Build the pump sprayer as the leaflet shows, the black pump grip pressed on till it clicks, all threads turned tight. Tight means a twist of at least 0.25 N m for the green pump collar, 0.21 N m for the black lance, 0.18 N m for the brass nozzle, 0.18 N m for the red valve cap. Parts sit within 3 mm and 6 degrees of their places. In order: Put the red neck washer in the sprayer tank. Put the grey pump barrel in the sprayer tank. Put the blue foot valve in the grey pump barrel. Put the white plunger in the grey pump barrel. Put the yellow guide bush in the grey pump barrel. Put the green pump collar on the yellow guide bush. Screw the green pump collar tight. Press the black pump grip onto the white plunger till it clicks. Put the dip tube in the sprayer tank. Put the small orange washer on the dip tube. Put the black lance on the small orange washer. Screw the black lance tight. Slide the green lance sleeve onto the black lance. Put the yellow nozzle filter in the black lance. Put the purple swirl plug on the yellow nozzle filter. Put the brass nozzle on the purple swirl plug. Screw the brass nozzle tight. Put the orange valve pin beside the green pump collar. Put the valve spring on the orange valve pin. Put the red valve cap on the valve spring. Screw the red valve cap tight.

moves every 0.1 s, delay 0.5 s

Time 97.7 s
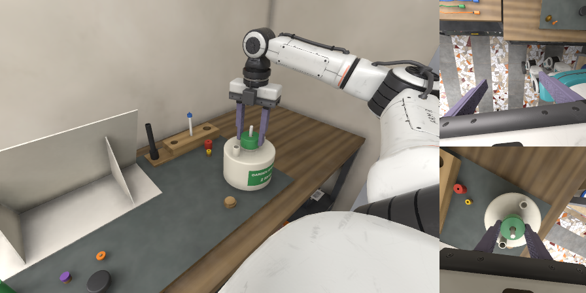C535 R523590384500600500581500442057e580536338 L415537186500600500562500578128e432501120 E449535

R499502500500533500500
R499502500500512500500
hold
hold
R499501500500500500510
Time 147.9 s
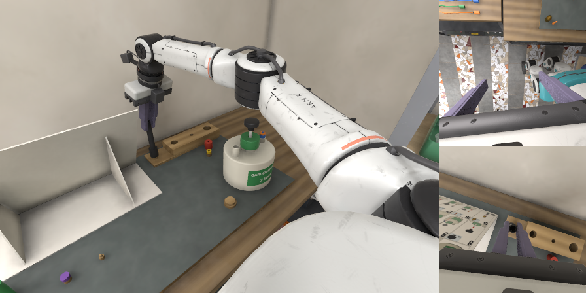C535 R440588405473594521561500579018e517530345 L416537186500600500562500578128e433501120 E449535

R550482505499487500500e538497503
R551482503500487500500e539498501
R551481500500487500500e537498499
R551481498500487500500
R551481495500488499500
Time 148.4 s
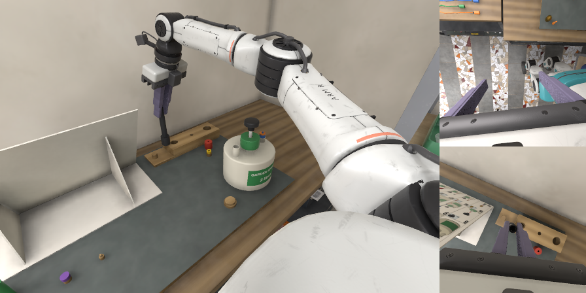C535 R454578408471594518552500586018e530526347 L416536186500600500562500578128e433501120 E449535

R551482492499488499500
R550482489499487499500
R550482487500487500500
R549482484500487500500
R549483481499488499500
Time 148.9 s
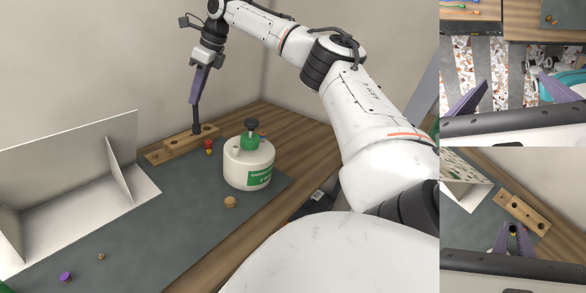C535 R482568409466594510529500596018e551525347 L415537186500600500562500578128e433501120 E449535

R546485479499488499500
R542490480500489500500
R532498484500492500500
R520504489499495499500
R509504495499497499500
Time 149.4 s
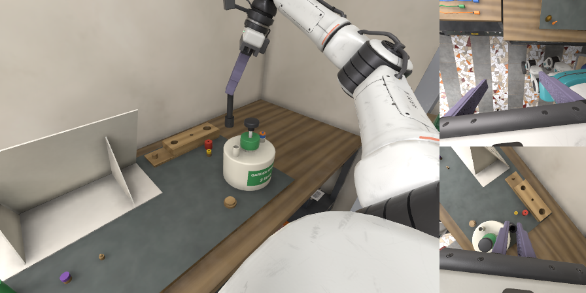C535 R510558403465594502505500600018e568527343 L416537186500600500562500578128e433501120 E449535

hold
hold
hold
R505503501
R510505501
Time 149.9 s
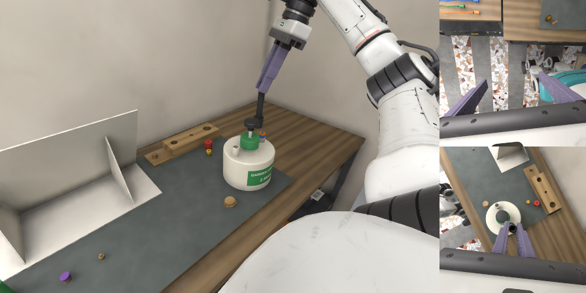C535 R530554393466594496488500599018e579532339 L415537186500600500562500578128e432501120 E449535

R509506501
R503506501
R500506500
R500506500
R500506500
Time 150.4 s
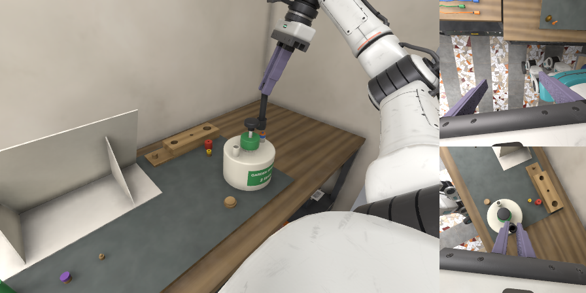C535 R531555394466594495487500599018e579532339 L416537186500600500562500578128e433501120 E449535

R500507500
R500508500
R500508500
R500506500
R500505500
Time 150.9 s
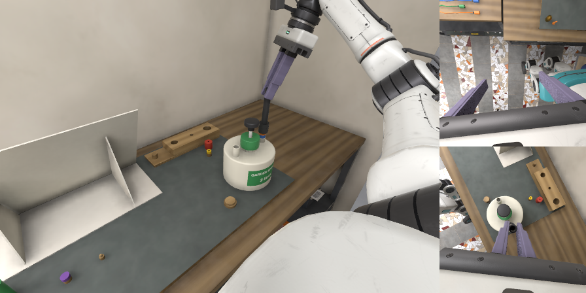C535 R533559394466594495487500599018e581534338 L416537186500600500562500578128e433501120 E449535

R500506500
R500507500
R500506500
R500503500
hold
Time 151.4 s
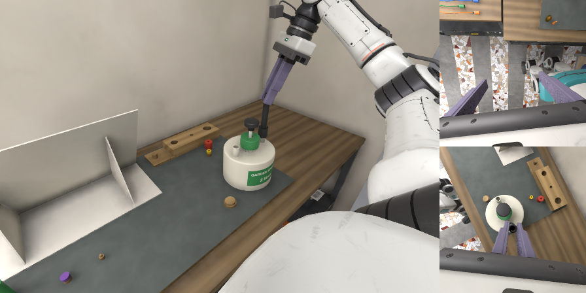C535 R533562394466594495487500599018e582535337 L416537186500600500562500578128e433501120 E449535

R500502501
hold
hold
R500501501
R500501501500500500510
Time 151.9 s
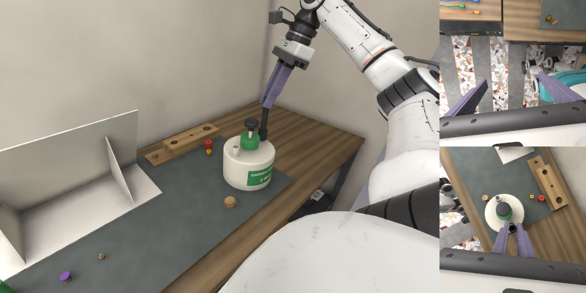C535 R533565394466594496487500599018e584537337 L416537186500600500562500578128e433501120 E449535

R500500501500500500509
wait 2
R500500500500497499500
R500501498502481495500
R500501498504463490500e478483510
R501501498505454488500
R502499499507453489500e482481507
R502501500509453491500
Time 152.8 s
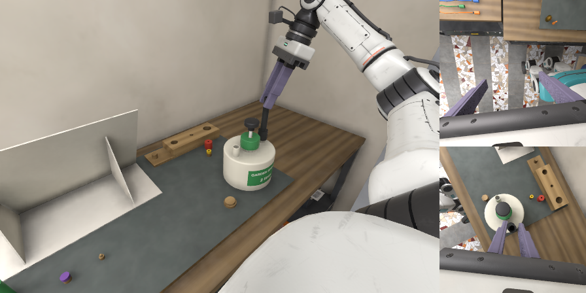C535 R533565394466594496487500599027e584536336 L416537186500600500562500578128e433501120 E449535

R502500501511453493500
R501501501510453496500e506501497
R500501501508453498500
R500500501505453500500
R500501500501455500500
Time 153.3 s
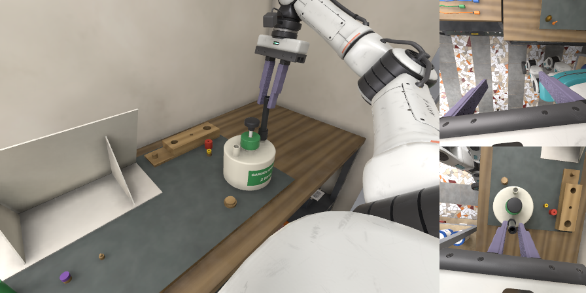C535 R533565393488598488431500572027e574529341 L416536186500600500562500578128e433500120 E449535

R500500500500464500500
R500500500500476500473
R500500500500488500500
hold
hold
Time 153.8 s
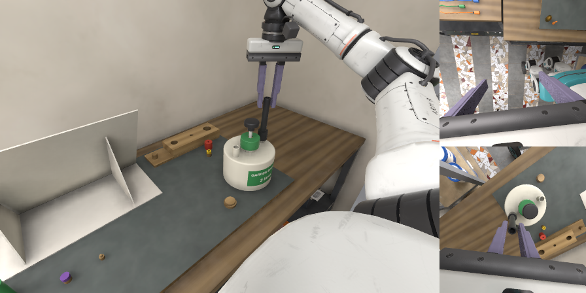C535 R534566394500600500400500492027e576529340 L415537186500600500562500578128e433501120 E449535

hold
hold
hold
hold
R500501500500508500500
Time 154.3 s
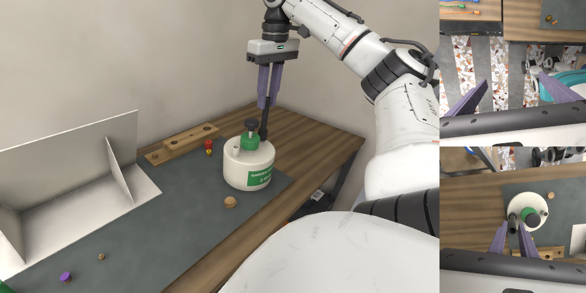C535 R534566394500600500411500454021e576530340 L416537186500600500562500578128e433501120 E449535

R500503500500519500500
R500503500500534500500
R499503500500547500500e501499499
R499503500500553500500
R500503500500554500500
R500503500500554500500
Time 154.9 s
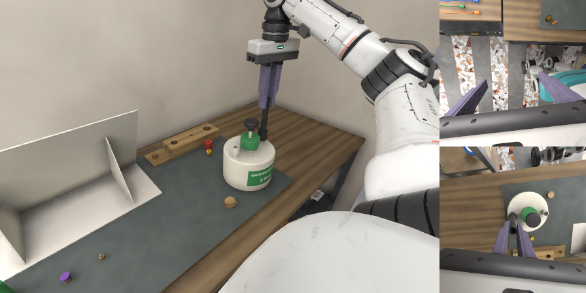C535 R534566394500600500409500458018e576530340 L415537186500600500562500578128e432501120 E449535

R499503500500554500500
R499503500500555500500e501499499
R499503500500555500500
R499503500500554500500
R499503500500554500500
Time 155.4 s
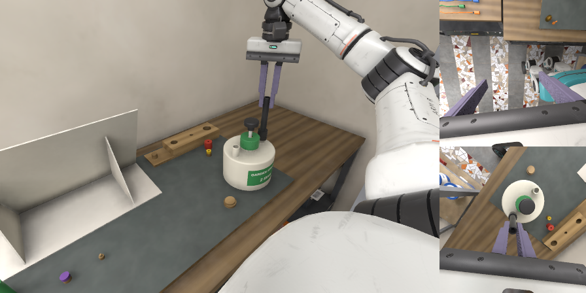C535 R534566394500600500408500539018e576529340 L416536186500600500562500578128e433501120 E449535

R499503500500555500500
R499502500500555500500
R499502500500554500500e502498499
R499502500500554500500
R499502500500554500500
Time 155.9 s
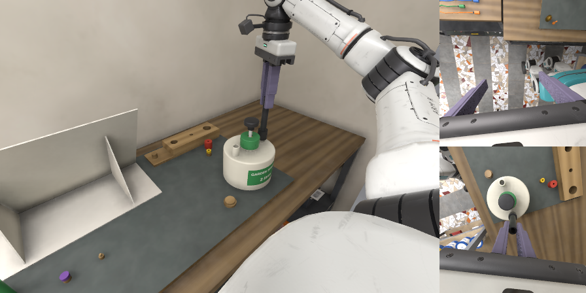C535 R534565394500600500484500599018e576529340 L416536186500600500562500578128e433500120 E449535

R499502500500554500500
R499502500500554500500
R500502500500554500500
R500502500500554500500e501498499
R499502500500555500500
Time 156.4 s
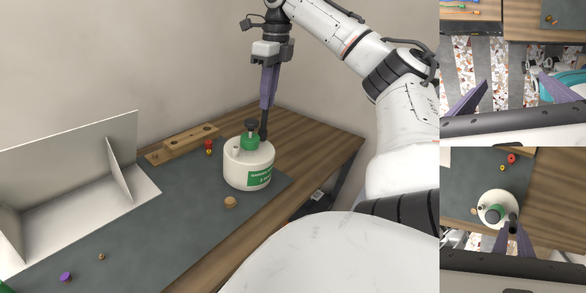C535 R534566394500600500575500566018e576529340 L415537186500600500562500578128e432501120 E449535

R500502500500555500500
R500502500500554500500
R500502500500554500500
R500502500500554500500
R500502500500554500500
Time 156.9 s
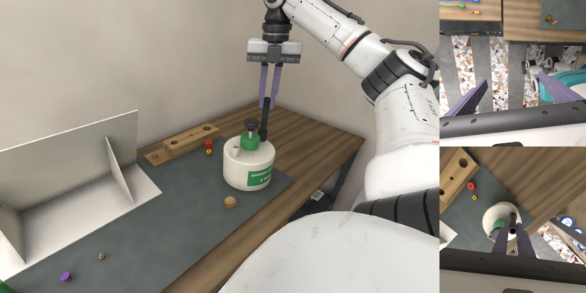C535 R534566394500600500596500472018e576529340 L415537186500600500562500578128e433501120 E449535

R500502500500554500500e501498499
R500502500500554500500
R500501500500551500500
R500501500500532500500
hold
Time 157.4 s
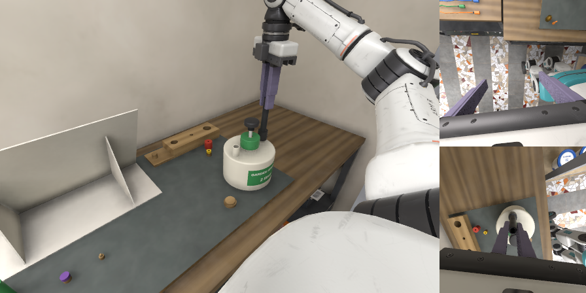C535 R534566394500600500527500404018e576530340 L416536186500600500562500578128e433500120 E449535

R500501500500502500500
hold
hold
R500501500500500500510
R500501500500500500507
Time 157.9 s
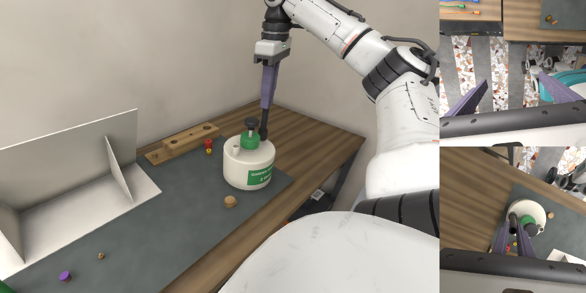C535 R534565394500600500443500418018e576529340 L416536186500600500562500578128e433500120 E449535

hold
hold
R500500500500496500500
R500500500500476500500
R500500500500455500500
R500500500500446500500
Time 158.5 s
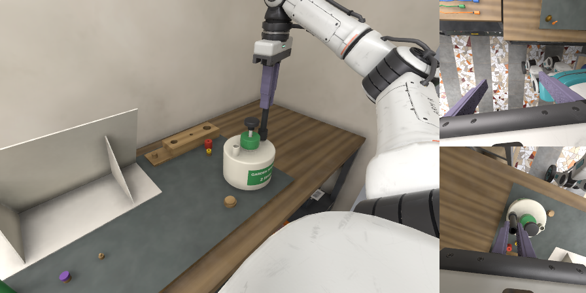C535 R534565394500600500441500419024e576529340 L416536186500600500562500578128e433500120 E449535

R500500500500445500500e500497500
R500500500500445500500
R500500500500445500500
R500501500499444500500
R500500500499444500500
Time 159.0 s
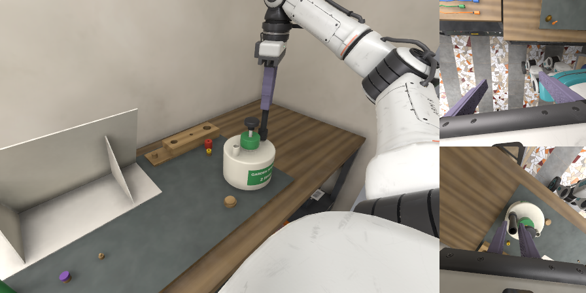C535 R534566394500600500473500404028e576529340 L416536186500600500562500578128e433500120 E449535

R500500500500444500500
R500500500501444500500e502499499
R500500500500445500500
R500500500500445500500
R500500500500444500500
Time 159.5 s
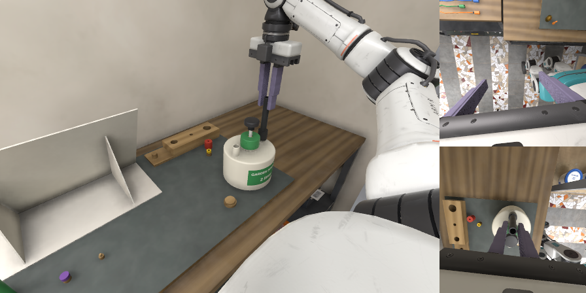C535 R534566394500600500569500428025e576529340 L416536186500600500562500578128e433500120 E449535

R500500500500444500500
R500500500500445499500e500497499
R500500500500445499500
R500499500500444500500
R500500500500444500500
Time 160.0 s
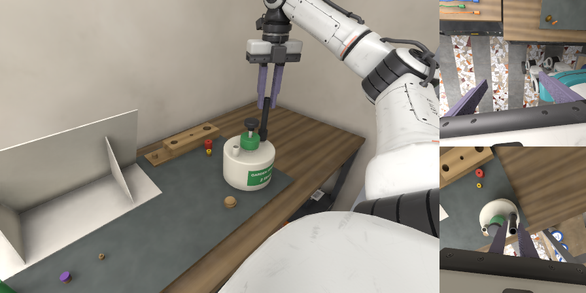C535 R534566394500600500597500523025e576530340 L415536186500600500562500578128e433501120 E449535

R500500500500444500500
R500501500500444500500
R500500500500445500500e502498499
R500500500500445500500
R500500500500444500500
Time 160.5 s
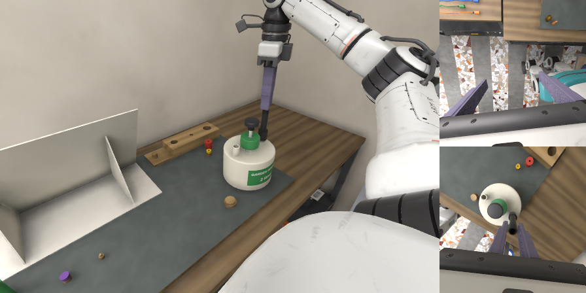C535 R534566394501600500529500596025e576529340 L416536186500600500562500578128e433500120 E449535

R500501500500444500500
R500500500500444500500
R500500500500447500500
R501499500500460500500
R501499499500474500500
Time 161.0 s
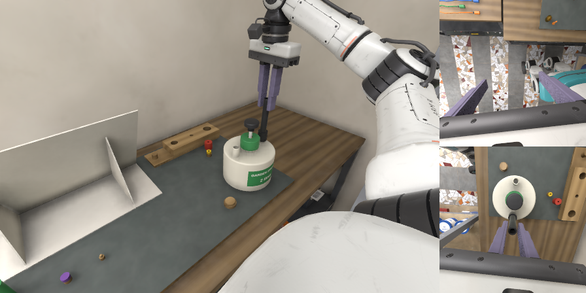C535 R534567394500600500432500573025e576530340 L415537186500600500562500578128e432501120 E449535

R500499499500487500500
hold
hold
R500500500500501500475
hold
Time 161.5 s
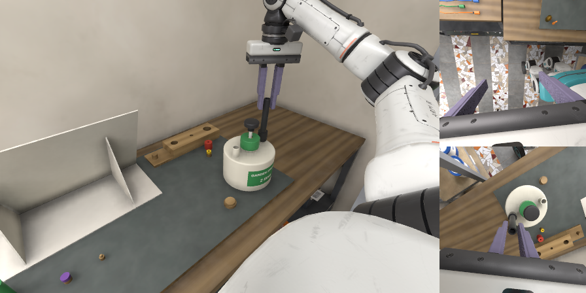C535 R534567394500600500401500487025e576530340 L416537186500600500562500578128e432501120 E449535

hold
hold
hold
hold
R500500500500501500500
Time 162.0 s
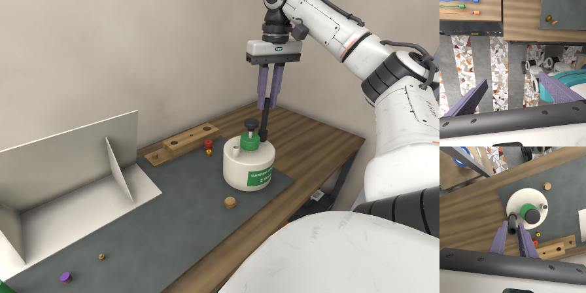C535 R534566393500600501403500476025e576531340 L416537186500600500562500578128e433501120 E449535

R500502500500508500500
R500503500500518500500e501497499
R500503500500534500500
R500503500500548500500
R500503500500555500500
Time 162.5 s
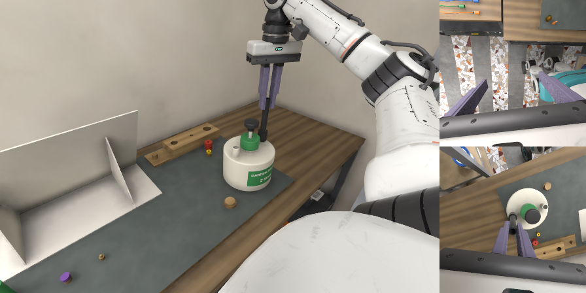C535 R534566393500600501403500476018e577531340 L416537186500600500562500578128e432501120 E449535

R500503500500556500500
R500503500500556500500
R501503500500556500500
R501503500500557500500e502500499
R501503500500557500500
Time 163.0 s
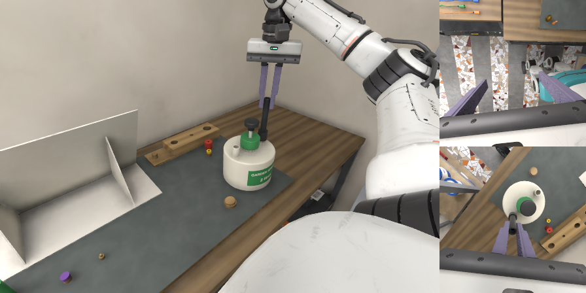C535 R534566393500600501406500533018e577529340 L416537186500600500562500578128e433501120 E449535

R501503500500556500500
R501503500500556500500
R501503499500557500500
R501503499500557500500e503499498
R501503499500556500500
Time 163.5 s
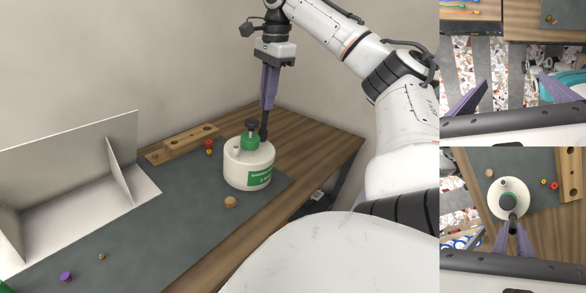C535 R534567394500600500491500600018e576530340 L415537186500600500562500578128e433501120 E449535

R501503499500556500500
R500503499500556500500
R500503499500557500500
R500503499500557500500
R500503499500556500500
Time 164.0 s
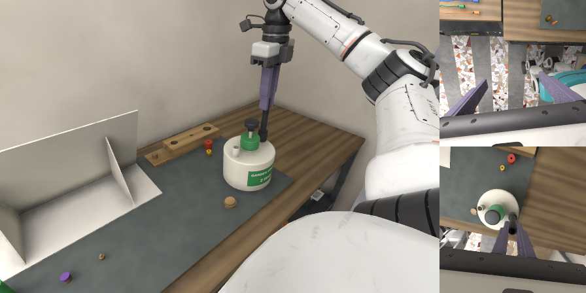C535 R534566394500600500582500558018e577530340 L416537186500600500562500578128e433501120 E449535

R500503499500556500500e501498499
R500503499499556500500
R499502499500556500500
R499502499500556500500
R499502499500556500500
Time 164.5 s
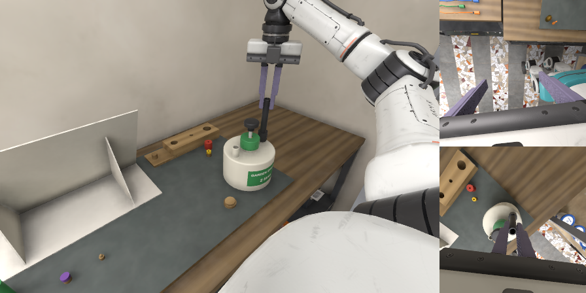C535 R534566394500600500591500458018e576530340 L415537186500600500562500578128e432501120 E449535

R499502500499557500500
R499502500499557500500e501498499
R499502499500552500500
R499502500500533500500
hold
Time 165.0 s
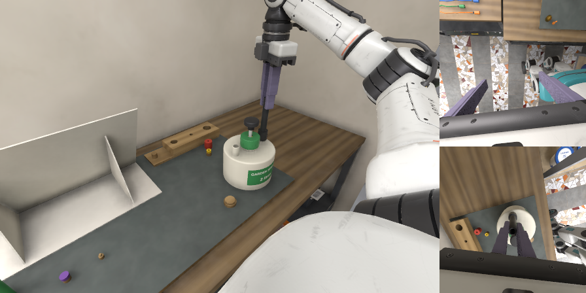C535 R534566393500600500510500401018e576529340 L416536186500600500562500578128e433500120 E449535

hold
hold
R499502500500500500510
R499502500500500500507
hold
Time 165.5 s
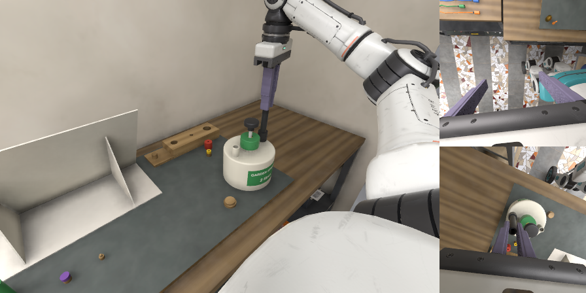C535 R534566393500600500442500418018e577530340 L415537186500600500562500578128e433501120 E449535

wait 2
R500500500
R500500500500488500500
R500500500500465500500
R500500500500450500500
R500500500500445500500
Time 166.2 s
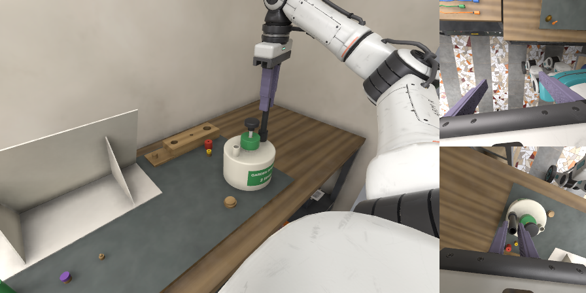C535 R534567393500600500442500418025e577530340 L416536186500600500562500578128e433501120 E449535

R500500500499444500500
R500500500499444500500e500497499
R500500500500445500500
R500499500500445500500
R501500500500444500500
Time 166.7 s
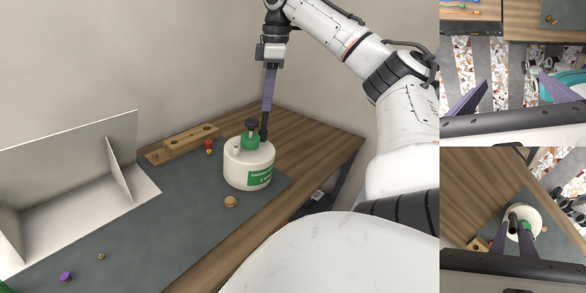C535 R534567393500600500493500400025e577530340 L416536186500600500562500578128e433501120 E449535

R500500500500444500500
R500501500500444500500
R500500500500444500500e501498499
R500500500500445500500
R500500500500445500500
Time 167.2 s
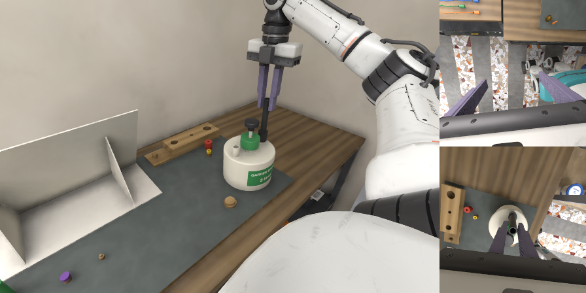C535 R534567393500600500583500444025e576530340 L415537186500600500562500578128e433501120 E449535

R500500500500444500500
R500500500500444500500
R500500500500444500500
R500500500500445500500e501498499
R500500500500445500500
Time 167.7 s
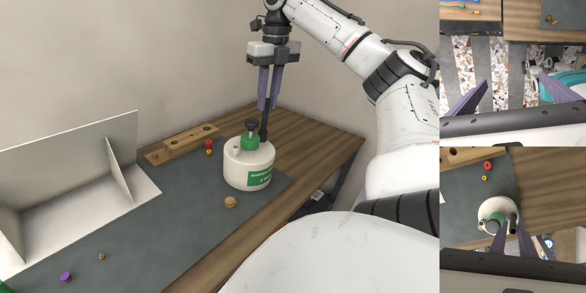C535 R534567393500600500590500543025e577530340 L415537186500600500562500578128e433501120 E449535

R500500500501444500500
R500500500500444500500
R500500500500444500500
R500500501500444500500
R500500500500445500500e500498499
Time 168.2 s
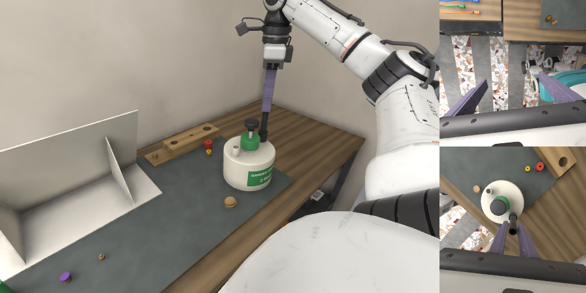C535 R534567393500600500508500600025e577530340 L416537186500600500562500578128e433501120 E449535

R500500500500445500500
R500499500500444500500
R500500500500452500500
R500499500500467500500
R500499500500482500500
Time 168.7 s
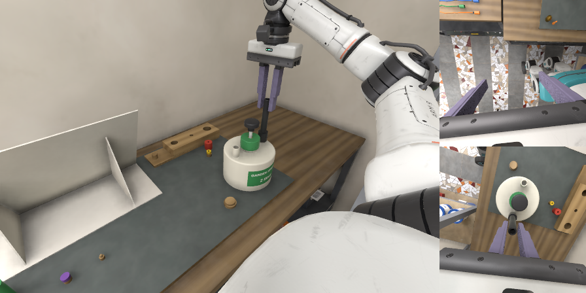C535 R534567393500600500418500557025e577531340 L415537186500600500562500578128e433501120 E449535

R500499500500493500500
hold
R500500500500500500500
R500500500500500500475
hold
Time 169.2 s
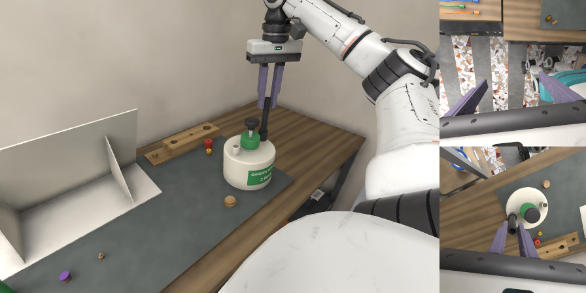C535 R534566393500600500402500478025e576530340 L416536186500600500562500578128e433500120 E449535

hold
hold
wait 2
R499501500500504500500
R499502500500512500500
R500503500500526500500
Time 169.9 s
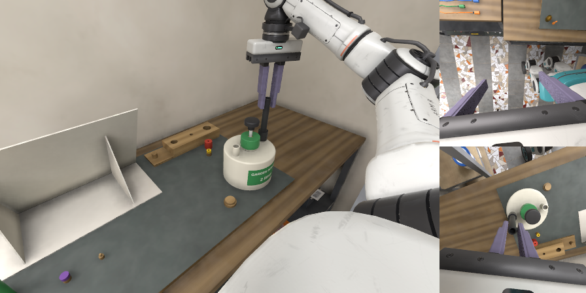C535 R534566393500600500403500475018e576529340 L416536186500600500562500578128e433500120 E449535

R500503500500542500500e502499499
R500503500500552500500
R499503500500556500500
R499503500500557500500
R500503500500556500500
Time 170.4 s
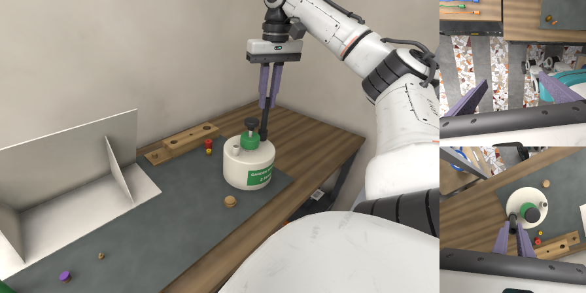C535 R534566393500600500401500488018e576530340 L415536186500600500562500578128e433500120 E449535

R500503500500556500500e502499499
R500503500500556500500
R500503500500556500500
R500503500500556500500
R500503500500557500500
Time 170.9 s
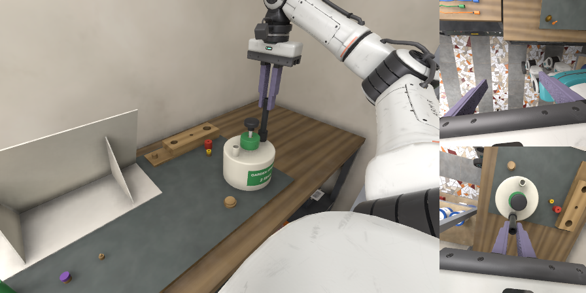C535 R534566394500600500434500575018e576530340 L415536186500600500562500578128e433501120 E449535

R500502500500557500500
R500502500500556500500e501498499
R500502499500556500500
R500502499500556500500
R500502500500556500500
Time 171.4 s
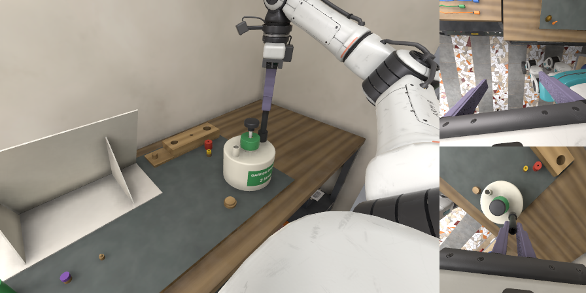C535 R534567394500600500542500591018e577530340 L415537186500600500562500578128e433501120 E449535

R500502500500556500500
R499502499500556500500
R499502499500556500500
R499502499500556500500e502499499
R500502500500556500500
